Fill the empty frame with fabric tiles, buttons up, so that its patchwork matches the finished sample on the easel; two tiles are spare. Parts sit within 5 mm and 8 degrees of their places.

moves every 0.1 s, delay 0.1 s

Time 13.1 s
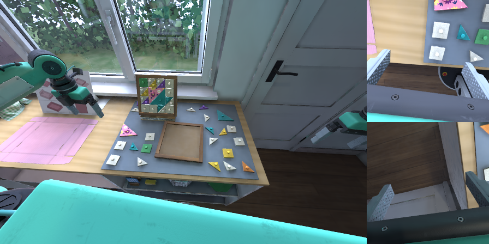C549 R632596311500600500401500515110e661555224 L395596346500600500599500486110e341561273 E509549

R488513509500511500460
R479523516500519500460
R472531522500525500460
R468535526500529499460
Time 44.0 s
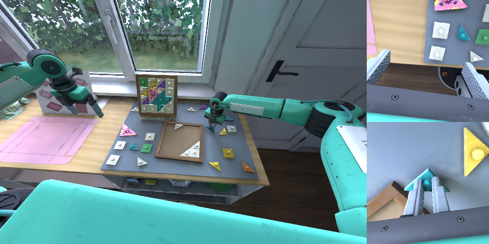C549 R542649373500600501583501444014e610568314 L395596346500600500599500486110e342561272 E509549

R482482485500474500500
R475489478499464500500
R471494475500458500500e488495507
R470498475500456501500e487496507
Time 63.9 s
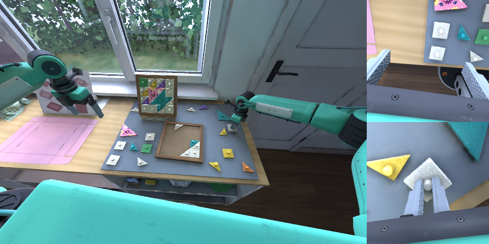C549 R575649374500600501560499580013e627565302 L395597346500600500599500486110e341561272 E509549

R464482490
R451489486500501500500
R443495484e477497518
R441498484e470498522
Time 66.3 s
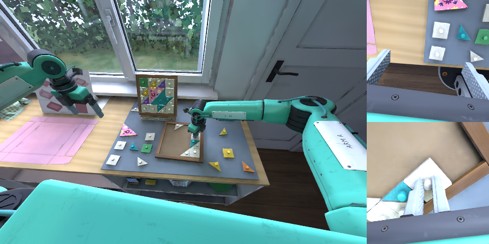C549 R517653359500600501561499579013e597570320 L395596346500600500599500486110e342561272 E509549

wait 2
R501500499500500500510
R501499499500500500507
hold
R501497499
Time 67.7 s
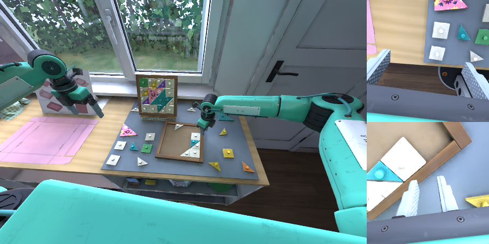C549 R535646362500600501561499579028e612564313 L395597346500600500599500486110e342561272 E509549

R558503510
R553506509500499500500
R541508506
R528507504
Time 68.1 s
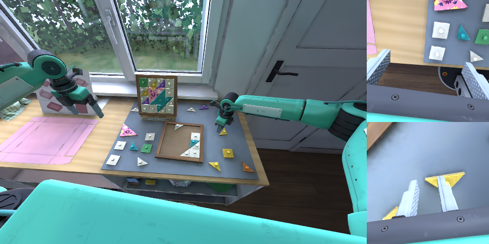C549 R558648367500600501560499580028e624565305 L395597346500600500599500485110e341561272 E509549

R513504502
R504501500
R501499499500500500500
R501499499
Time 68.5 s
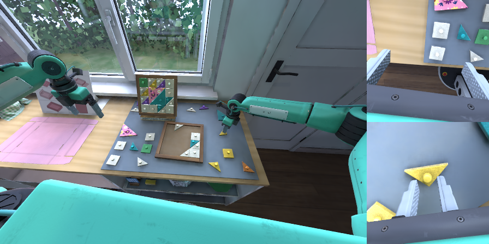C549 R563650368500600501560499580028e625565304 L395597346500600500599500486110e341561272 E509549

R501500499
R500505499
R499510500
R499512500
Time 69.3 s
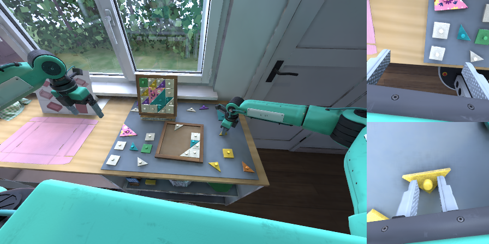C549 R563655368500600501560499580028e624568305 L395597346500600500599500486110e341561272 E509549

R500499499500500500480
hold
hold
hold
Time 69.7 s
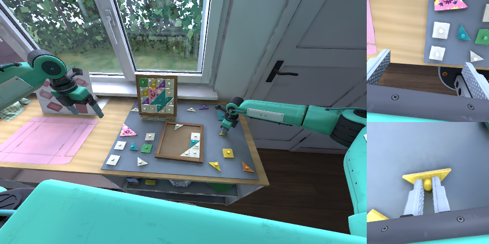C549 R563655368500600501560499580014e624568305 L395597346500600500599500486110e341561272 E509549

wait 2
R501491499e500493501
R499482499
R491477500500501500500
R481477500500502500500
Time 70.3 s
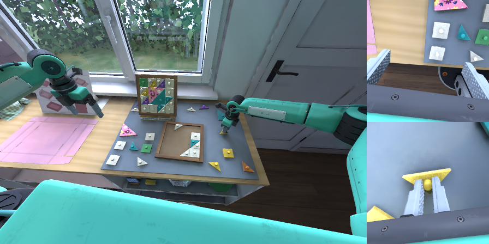C549 R562650368500600501560499580014e624564305 L395596346500600500599500486110e341561272 E509549

R467482502500504500500
R455489502500505500500
R447495503500505500500
R444498503500505500500
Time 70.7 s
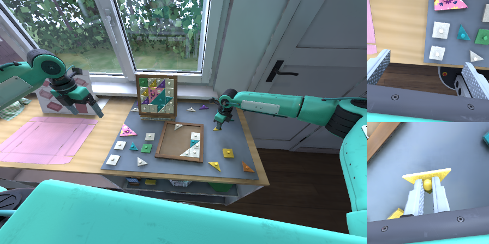C549 R546644369500600501565499576014e613563313 L395596346500600500599500486110e342561272 E509549

R444499502501506500500
R445499502501506501500e456503520
R445500502501506501500e454503518
R445501502501506500500
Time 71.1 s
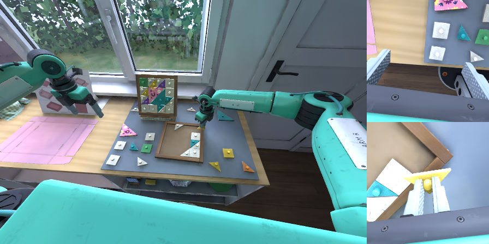C549 R521644370500600501571499570014e594565322 L395597346500600500599500486110e342561272 E509549

R447502502500505500500
R450503502500505500500
R462504501501504501500
R475504500501503501500
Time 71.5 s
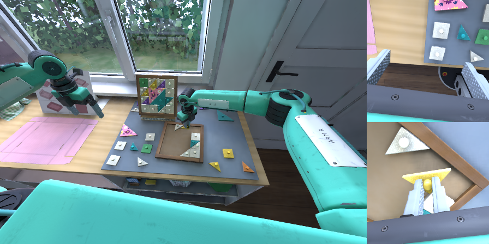C549 R499646371501600500576499564014e576568326 L395597346500600500599500486110e342561272 E509549

R489502500
hold
hold
hold
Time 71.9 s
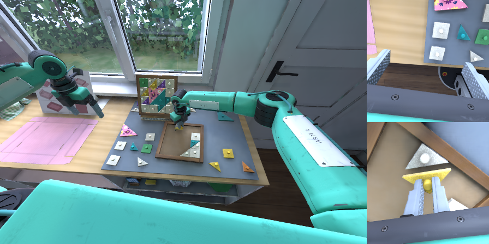C549 R494647372500600501578500563014e573569326 L395597346500600500599500486110e342561272 E509549

R501504499
R500508499
R500510499
R501508499
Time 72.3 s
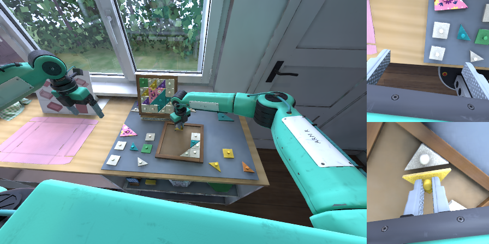C549 R494650372500600501578500563014e572571326 L395597346500600500599500486110e342561272 E509549

R501507499
R501505500
R501505500
R501504500
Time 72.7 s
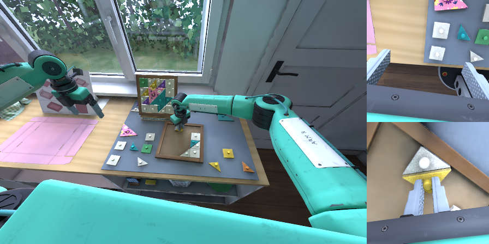C549 R494653372500600501578500563014e571573326 L395597346500600500599500486110e342561272 E509549

hold
hold
R501500500501500500510
R501499500500500500507
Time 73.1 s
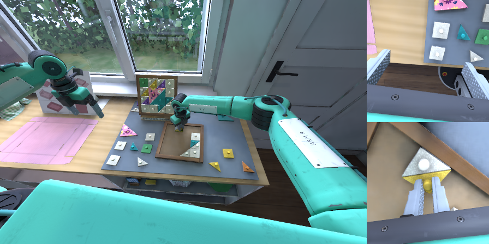C549 R494654372500600501578500563015e571573326 L395597346500600500599500486110e342561272 E509549

hold
R500497498
R500491498
R503484500501500500508
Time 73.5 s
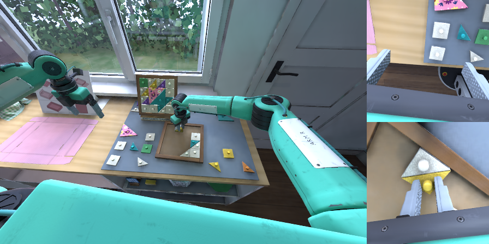C549 R494653372500600501578500563021e571572326 L395597346500600500599500486110e342561272 E509549

R511482503
R521484507
R537490514
R551496519
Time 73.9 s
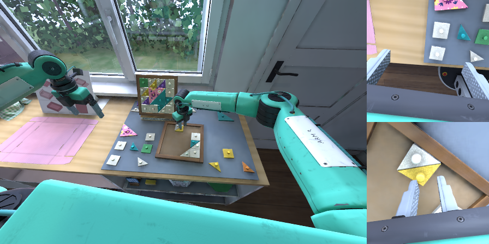C549 R500646375500600502578499563029e579568325 L395597346500600500599500486110e342561272 E509549

R559499521
R561499522
R561499523
R561500523500501500500
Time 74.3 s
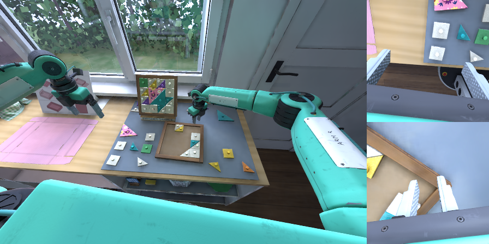C549 R525646385500600501578499563029e593568322 L395597346500600500599500485110e342561272 E509549

R561500522
R561500522
R559502522
R555505521
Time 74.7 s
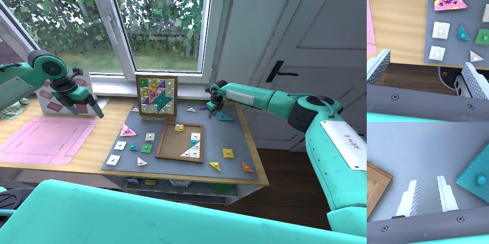C549 R552647395499600501578500562029e602569318 L395597346500600500599500486110e342561272 E509549

R543507515
R528507509
R514504504
hold
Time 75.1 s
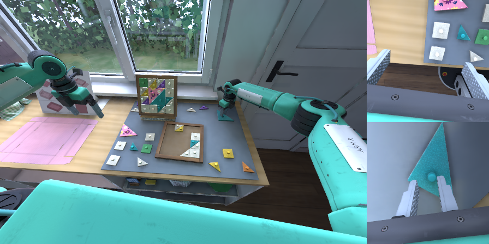C549 R568650402499600501578500562029e603572317 L395597346500600500599500486110e341561272 E509549

R500499499
hold
hold
hold
R499505499
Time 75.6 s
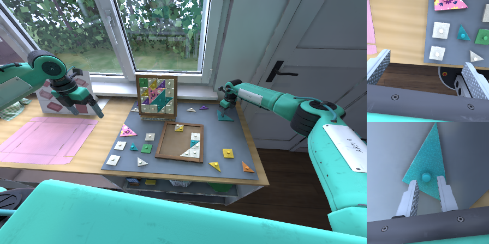C549 R568650402500600501578499562029e603572317 L395597346500600500599500486110e342561272 E509549

R498510500500501500500
R499512499
R500510499
R501506498
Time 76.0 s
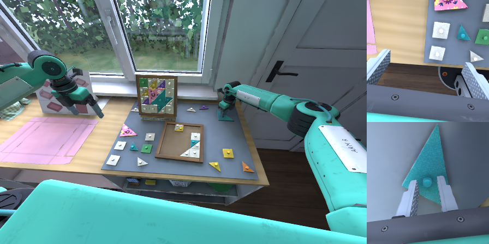C549 R567654402500600501579500562029e601574318 L395597346500600500599500486110e342561272 E509549

hold
R501499499
R500499499500500500480
R500499499
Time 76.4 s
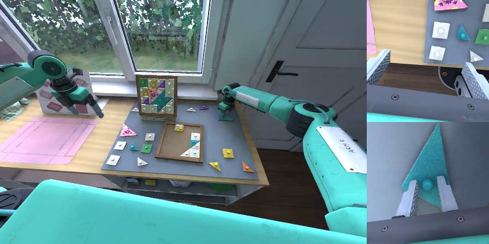C549 R567655402500600501579500562028e600575318 L395597346500600500599500485110e342561272 E509549

hold
hold
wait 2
R501490499
R500482498500499500500
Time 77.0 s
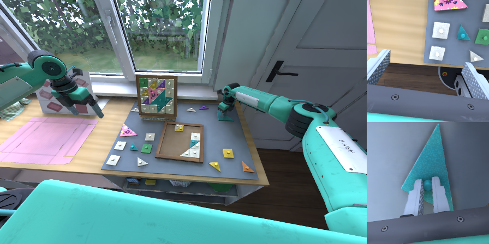C549 R567655402500600501579500562014e601574318 L395597346500600500599500486110e342561272 E509549

R493477493500495500500
R484477485500489500500
R472482476500482500500e508485498
R463490468499476500500
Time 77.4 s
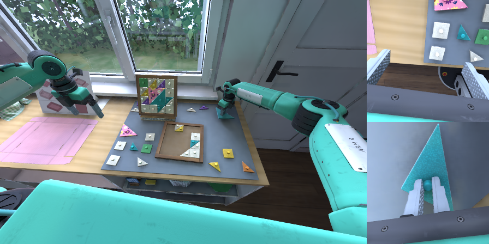C549 R562646398500600502571499570014e605568317 L395597346500600500599500486110e341561272 E509549

R456495464499472500500
R454498462499470501500
R454499462500469501500
R454499462500470501500
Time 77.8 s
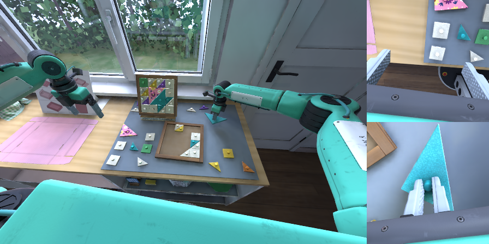C549 R543644383500600501535499594014e605565317 L395597346500600500599500486110e342561272 E509549

R453499462499470500500
R453499461499470500500
R454499461500470500500
R455500462500470501500
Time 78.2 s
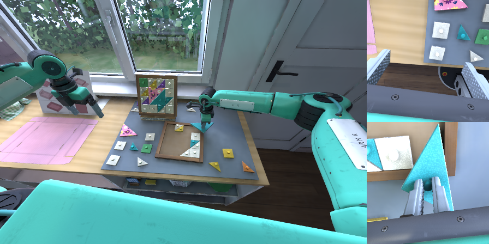C549 R523644366500600501490499600014e599565320 L395597346500600500599500486110e342561272 E509549

R456502463500471501500
R459504465500473500500
R468505473500480500500e477502507
R479505482499487500500e483500505
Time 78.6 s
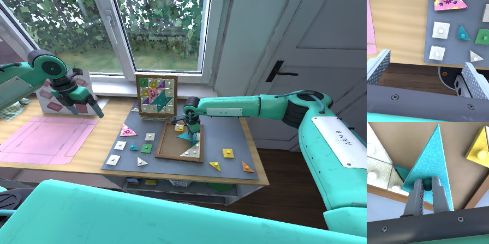C549 R504646351500600501450499587014e589566323 L395597346500600500599500486110e342561272 E509549

R490502491499493501500e492503502
Re496501501
hold
hold
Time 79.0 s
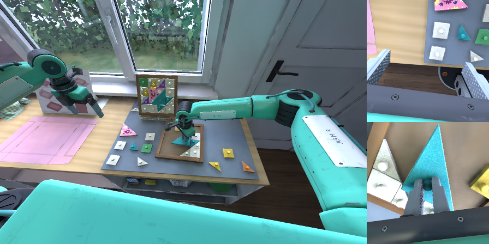C549 R500647348499600500443499582014e587566324 L395596346500600500599500486110e342561272 E509549

R501504499501500500500
R501509499
R501510498
R501508499
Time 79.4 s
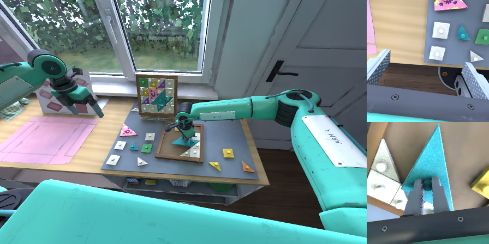C549 R500649348499600501443499582014e586567324 L395597346500600500599500486110e342561272 E509549

R501507499
R502506499
R502505499
R502504499
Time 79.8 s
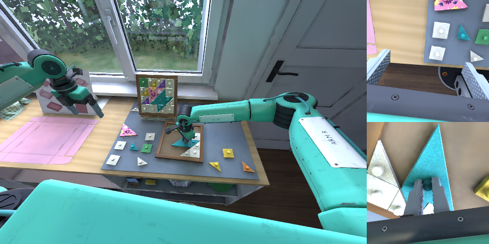C549 R501653348499600501443499582014e586569324 L395597346500600500599500486110e342561272 E509549

hold
hold
R501500499500500500510
R501499499500500500507
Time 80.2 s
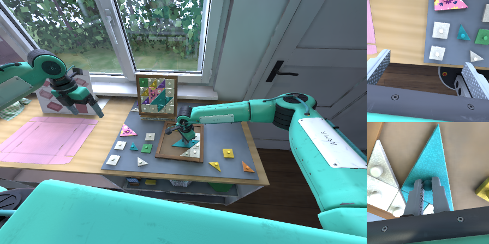C549 R501653348499600501443499582024e586569324 L395597346500600500599500486110e342561272 E509549

hold
R501497499
R501491499
R502485498500500500508
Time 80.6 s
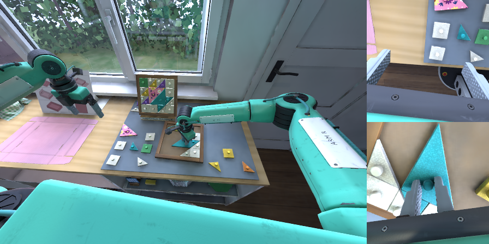C549 R501652348499600501443499582021e587569324 L395597346500600500599500486110e342561272 E509549

R509483492
R518484485
R532489475500501500500
R543496465
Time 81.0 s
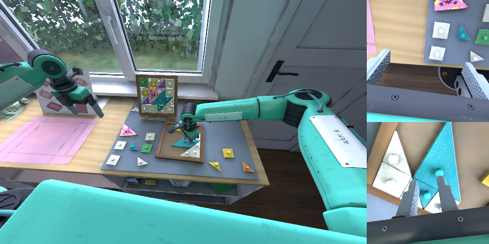C549 R509646342499600501443499582029e596564321 L395597346500600500599500486110e342561272 E509549

R549500460500501500500
R550501459
R550503459500501499500
R547506461
